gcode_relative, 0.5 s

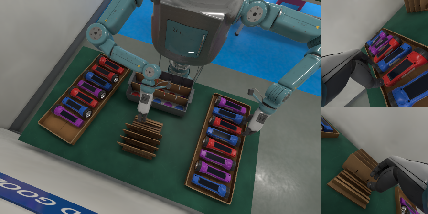R 551 -59 895, 24 0 -97, 97 1 24, 18, tips 15 31 124, 21 63 126, 4 64 125. L 434 420 885, 0 -1 -100, -100 3 0, 27, tips 15 -18 124, 15 -76 125, 6 -44 74. Base. Camera 776 65 1642, -37 -8 -93, -33 94 5

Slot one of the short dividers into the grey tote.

T1 G91 G1 X51.3 Y12.2 Z3.6 A-0.1 B-1.5 C0.9 S17.9
T2 G91 G1 X0.0 Y0.0 Z0.0 A0.0 B0.0 C0.0 S27.5
